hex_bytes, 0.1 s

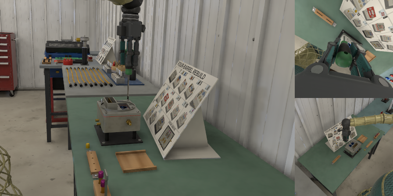R -64 143 1093, 0 100 -1, 59 0 -81, 31. Base. Camera 413, 1 26 97, 100 -6 0

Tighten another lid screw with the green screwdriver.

8087FA800802805A96FFF800800800
